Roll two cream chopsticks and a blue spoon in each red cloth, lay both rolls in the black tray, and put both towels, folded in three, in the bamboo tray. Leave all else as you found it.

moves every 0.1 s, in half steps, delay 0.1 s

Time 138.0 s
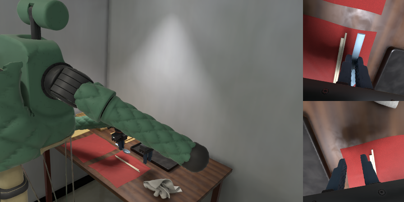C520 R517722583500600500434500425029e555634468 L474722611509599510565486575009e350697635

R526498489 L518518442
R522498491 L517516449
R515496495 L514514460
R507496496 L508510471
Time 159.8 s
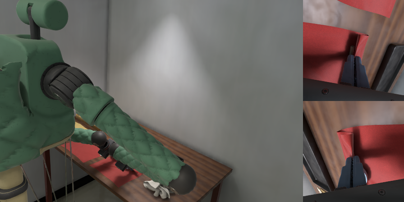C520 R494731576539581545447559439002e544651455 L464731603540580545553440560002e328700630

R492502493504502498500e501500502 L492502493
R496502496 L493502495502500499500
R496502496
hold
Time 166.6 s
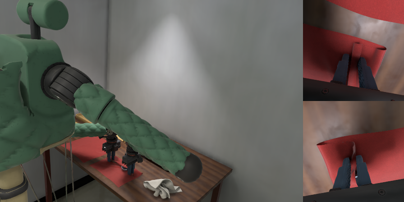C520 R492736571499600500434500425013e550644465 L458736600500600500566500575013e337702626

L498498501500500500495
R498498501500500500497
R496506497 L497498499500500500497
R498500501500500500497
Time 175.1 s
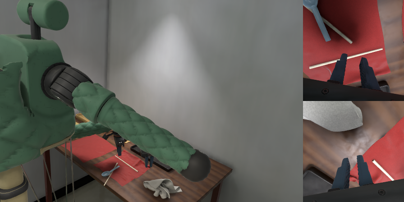C520 R517718567500600500402500478016e552631450 L471719595507600506469496595026e351707616

R488494470500522500500 L492502466501472497500
R488494470498522501500 L491502464500472496500
R486494471498522501500 L491504464500472496500
R484494472500522500500 L493506463500472496500
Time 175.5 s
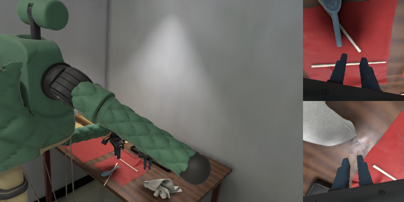C520 R515718560500600500400500495016e551630444 L470721587508599508449497586026e349711604

R483496470500522500500e497488481 L493508463500472496500
R484496472499520498500 L491508464500474496500
R485496478499518498500 L493506468501476497500
R484496481500514500500 L495506476501482497500
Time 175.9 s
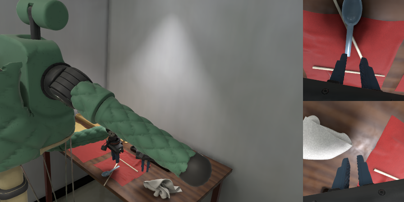C520 R512717554500600500401500511016e550628440 L468723579509599510432499573026e347713593

R489496487500510500500 L496504484501488497500
R495498494 L496500491
L496498497500498500500
R497498499500500500500
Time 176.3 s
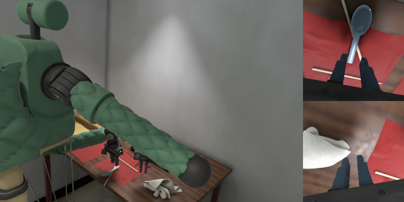C520 R510717551500600500402500519016e549627437 L468724575509599511425500566026e346714587

hold
L497498499
L496502497
L496510497
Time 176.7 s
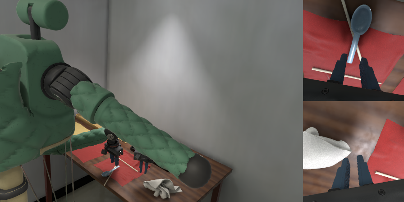C520 R510717551500600500402500520016e549627437 L468724575509599511425500566026e346714587

L496516497
L496520497
L496522497
L498520496
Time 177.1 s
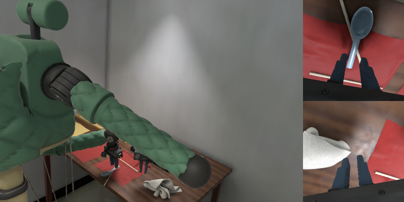C520 R510717551500600500402500519016e549627437 L468728575509599511425499566026e345715586

L496518497
L496518497
L496514497
L497508499
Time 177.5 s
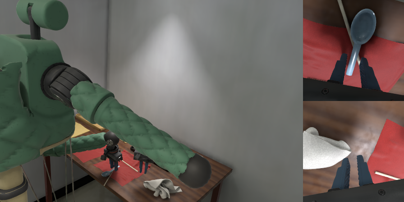C520 R510717551500600500402500519016e549627437 L468733574509599511425499566026e343715586

L497502499
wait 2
L498498501
L498498501500500500496
hold
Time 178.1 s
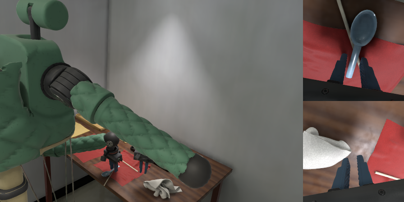C520 R510717551500600500402500519016e549627437 L467734574509599511425499566026e342715585

L497498499500500500496
hold
L497498499499500498496
hold
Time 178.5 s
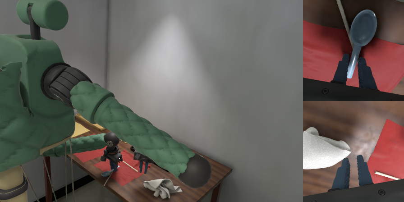C520 R510717551500600500402500519016e549627437 L467734574509599511425499566019e343715585

L498496501500500500496
L498496501
L497498499500500500497
L497498499
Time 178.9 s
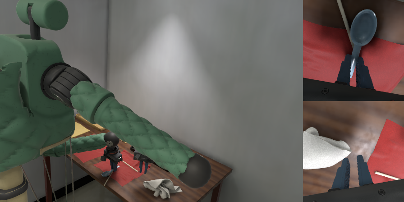C520 R510717551500600500402500519016e549627437 L468734574509599511425500566011e342715585

hold
hold
R496498500 L498480501500500500497
R492498502500502500500 L498462501e520498508
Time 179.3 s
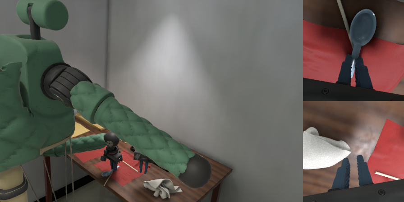C520 R510717551500600500402500519016e549627437 L467733574509599511425500566009e342715585

R488500504 L497456499500504500500
R487502504 L496460502501510502500
R480502505 L494466510503520501500
R475500508 L488476517503528501500
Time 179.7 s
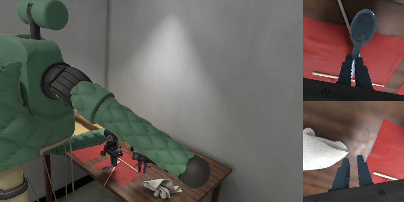C520 R508718552500600500402500520016e549629438 L467725574509599511428499570009e345714588

R470500511 L484484526502530504500
R469500513 L483484533502530504500
R467502514 L477486540502530504500
R464502513 L476488541502528504500
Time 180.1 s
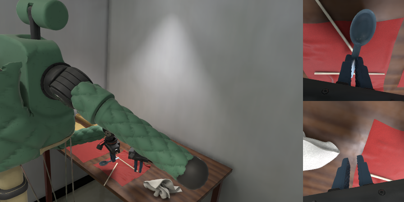C520 R502719554500600500402500520016e549633442 L464721581510599511446496584009e344712599

R462502514 L475490544504528503500
R462502514 L475490548504530503500
R461502515 L475492548502530504500
R463502516 L477494545502528504500e484474566
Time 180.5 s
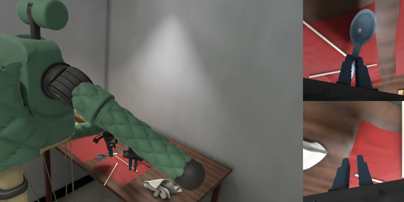C520 R494720558500600500402500520016e548638447 L459720591510599511467493594009e339708613

R465504515 L478496542502530504500
R467504514 L477496540502530504500
R467504514 L479496539504530503500
R469504513 L482496536504530503500
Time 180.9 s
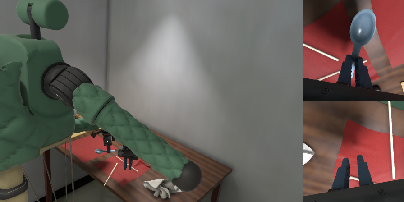C520 R487721561500600500402500520016e547644452 L455719600509599510489491599009e334702626

R469506513e497518530 L482498536502530504500
R470506515 L480498537502528504500
R470506515 L481498538504528503500
R467508514 L482498536504530503500
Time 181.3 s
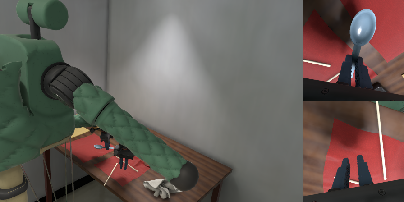C520 R481723564500600500402500520016e546649458 L451719609509599511512488599009e330696637

R469508513 L482496536502530504500
R470508515 L482496536502530504500
R470508515 L483496537501530502500
R468508516 L481498538504530503500
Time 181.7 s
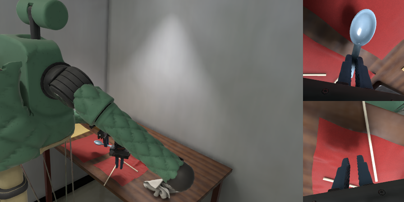C520 R475725568500600500402500520016e543654463 L448719617509599510535487593009e325689647

R470508515 L482498536504528503500
R470510512 L484498535502528504500
R472510511 L486498534502526504500
R475508512 L488496530503524501500
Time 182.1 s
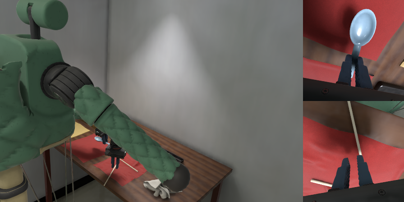C520 R468728571500600500402500520016e541659469 L445719625509599510554486583009e321681655

R480506510 L488498521501518502500
R486504507 L490498516501514502500
hold
L498496501
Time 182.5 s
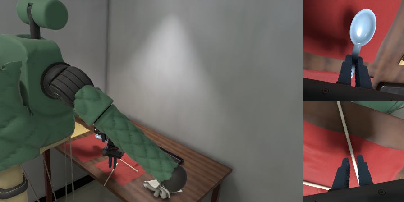C520 R465730573500600500402500520016e538663472 L443719630509599510565486575009e318676660

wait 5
L499498498
hold
hold
hold
R497502499
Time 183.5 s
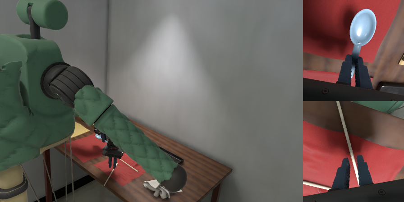C520 R465730573500600500402500520016e538663473 L443719630509599510565486575009e318676660

R499506498
R500510500
R501512502500502500500
R500514500
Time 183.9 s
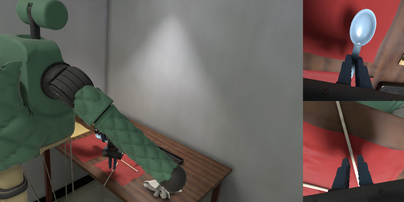C520 R465732574500600500402500521016e538664472 L443719630509599510565486575009e318676660

R500514500
R500514500e501500506
R500512500e502498508
R500508500
